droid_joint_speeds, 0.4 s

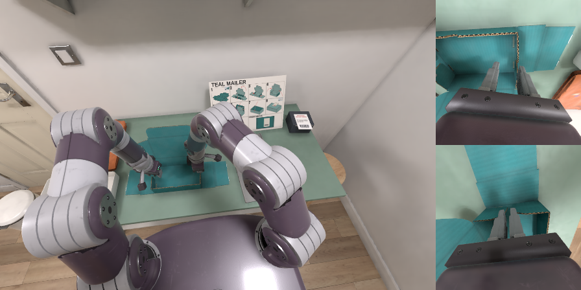R joints -29 38 39 80 -8 20 -50, 432 2 69, 9 -1 -100, -99 8 -9, 12. L joints 4 23 48 93 20 5 -41, 433 206 91, 19 -2 -98, 29 96 4, 39. Torso joints 753. Base. Head -10 54. Camera 13 -12 839, 57 -10 -81, -17 -98 0

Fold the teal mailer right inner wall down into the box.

[0.00, 0.00, 0.00, 0.00, 0.00, 0.00, 0.00, 0.86, 0.12, -0.10, 0.57, -0.53, 0.45, -0.02, -0.05, 0.58, 0.000, 0.000, 0.000, 0.000, 0.00, 0.00]
